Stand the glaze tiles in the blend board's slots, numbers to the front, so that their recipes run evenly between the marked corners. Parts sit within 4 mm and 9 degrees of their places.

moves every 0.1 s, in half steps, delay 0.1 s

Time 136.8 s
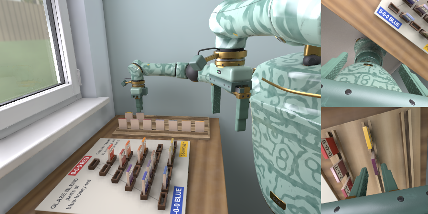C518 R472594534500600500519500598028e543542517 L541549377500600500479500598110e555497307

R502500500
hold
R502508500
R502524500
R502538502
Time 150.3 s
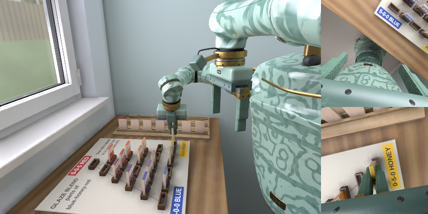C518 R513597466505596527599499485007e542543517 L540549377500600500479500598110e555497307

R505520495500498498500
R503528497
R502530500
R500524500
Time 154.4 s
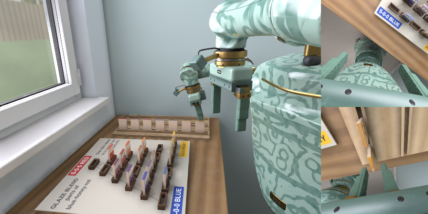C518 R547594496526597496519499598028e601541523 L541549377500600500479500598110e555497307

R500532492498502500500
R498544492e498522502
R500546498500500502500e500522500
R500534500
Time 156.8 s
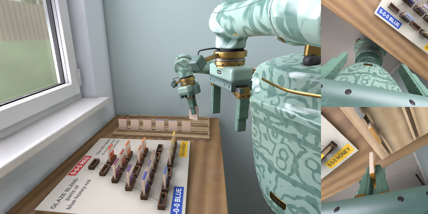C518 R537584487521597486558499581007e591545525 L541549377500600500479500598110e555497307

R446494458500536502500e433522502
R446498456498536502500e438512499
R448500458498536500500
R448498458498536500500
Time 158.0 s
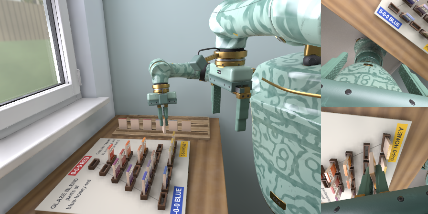C518 R502587460504597476599499513007e554543522 L541549377500600500479500598110e555497307

R479552486498534500500
R491546494498530500500
R498532498500524502500
R502516500500514502500
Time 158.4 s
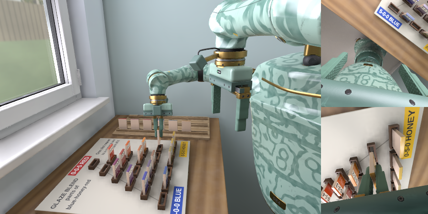C518 R498597457499597475599499489007e551543521 L541549377500600500479500598110e555497307

hold
hold
R500506502502500500500
R500514502
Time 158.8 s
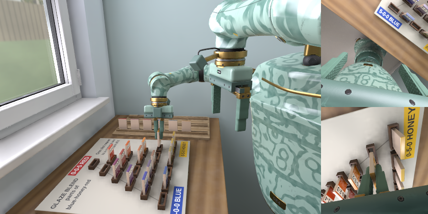C518 R498599457497597476599499485007e552544521 L541549377500600500479500598110e555497307

R500522502
R502526502
R502522500
R502518502502502500521
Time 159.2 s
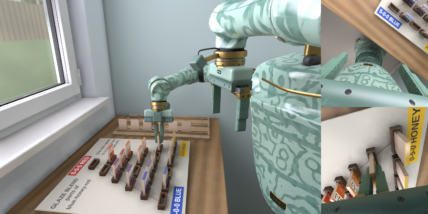C518 R498604457497597476599499485007e551544521 L541549377500600500479500598110e555497307

R500508502
R500502500500500500500
hold
R502496500
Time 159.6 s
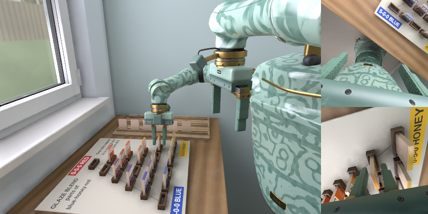C518 R498606457497597477599499484028e551544521 L541549377500600500479500598110e555497307

R502484500
R502468500
R502452502502494500500
R502442502502488500500
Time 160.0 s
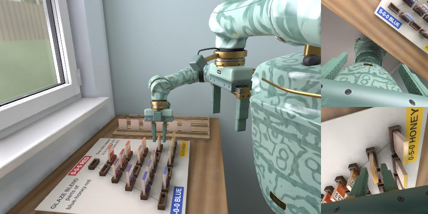C518 R498601457497597477599499485028e551544521 L541549377500600500479500598110e555497307

R505440505504478499500
R510442510506468501500
R516446517506464501500
R521450524506464501500
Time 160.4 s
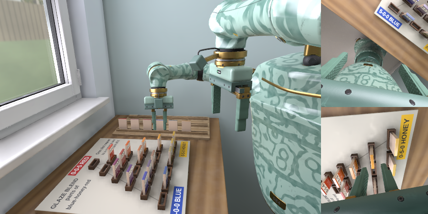C518 R500588459501598480600500504028e551542521 L540549377500600500479500598110e555497307

R527458533506464501500
R533468540506462501500
R538478545506462501500
R539486547506464501500e535518511 Le500500500
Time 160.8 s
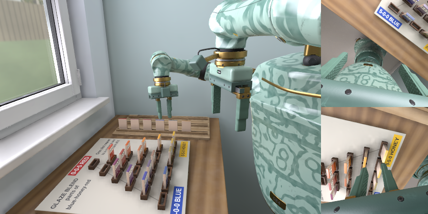C518 R506580467505599485595500532028e554543522 L541549377500600500479500598110e555497307

R539492547507464503500
R539498549507464503500
R539502549507464503500
R539502549507462503500
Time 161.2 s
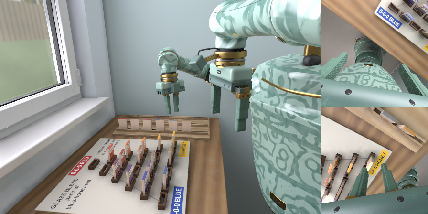C518 R514578477507599490583500556028e563546524 L541549377500600500479500598110e555497307

R539502549507462503500
R539504549505464503500
R539510547505464503500
R536518545505462505500
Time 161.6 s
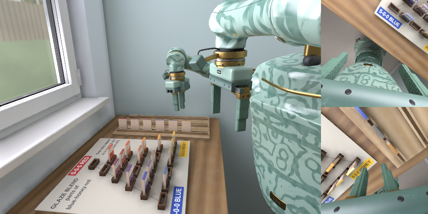C518 R522579488506600495564500577028e576548526 L541549377500600500479500598110e555497307

R533528542505462505500
R528536535505464503500
R520544526503464503500
R514550517503464505500
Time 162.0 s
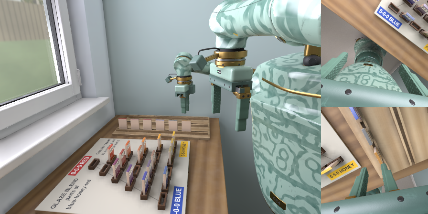C518 R529586496504600499540499592028e590548525 L541549377500600500479500598110e555497307

R506542509501470506500
R503528503501476504500
R500514502500486502500
hold
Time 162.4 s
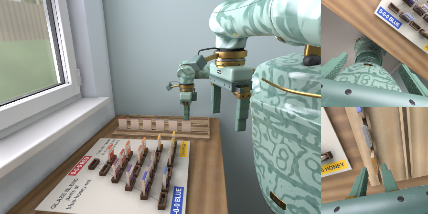C518 R530594498500600500519500598028e597550524 L541549377500600500479500598110e555497307

hold
hold
R500516500
R500534500e502516498
R500542500e503522497
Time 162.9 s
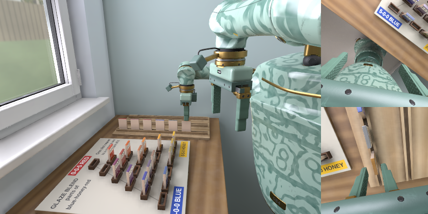C518 R530596498500600500519500598028e597550524 L541549377500600500479500598110e555497307

R500544500
R500532500
R500518500
hold
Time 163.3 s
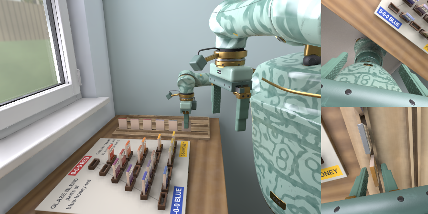C518 R530605498500600500519500598028e598553524 L541549377500600500479500598110e555497307

hold
hold
R500500500500500500472
hold
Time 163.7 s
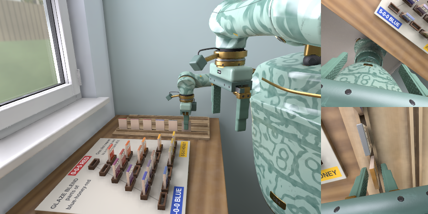C518 R530606498500600500519500598028e598553524 L541549377500600500479500598110e555497307

hold
R502498500
R502492500
R502480500
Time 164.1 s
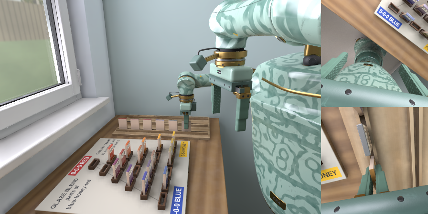C518 R530606498500600500519500598007e598553524 L541549377500600500479500598110e555497307

R500464500502504500500
R500446500500512500500
R499438494500522500500e489492504
R493436485500530500500e471494506
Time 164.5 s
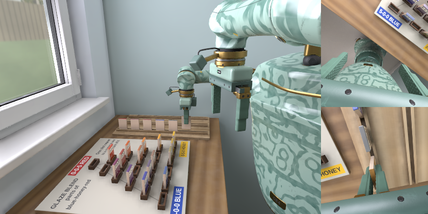C518 R530598498500600500523500597007e597551524 L541549377500600500479500598110e555497307

R484442471500534500500e455494510
R474454456500536500500
R468470445500536500500
R465482442498536500500
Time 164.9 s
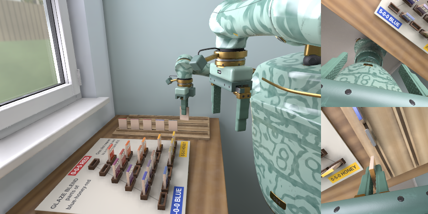C518 R525585491500600501550499587007e583549526 L541549377500600500479500598110e555497307

R465490440498536500500
R462496439498536500500
R462498439498534500500
R464498438498534500500
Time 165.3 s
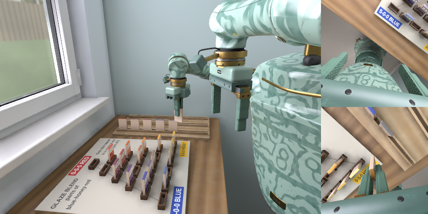C518 R518583479500600501569499572007e570548526 L541549377500600500479500598110e555497307

R464500438500536500500
R462500439500536500500
R462498439498536502500
R464500438498536502500
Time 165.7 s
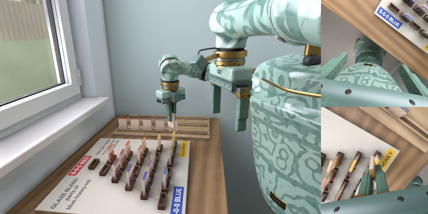C518 R510583466501600502586498552007e553542521 L541549377500600500479500598110e555496307

R464502438498536500500
R462506439498536500500e435474463
R465516442498536500500e442482459
R468528445498536500500
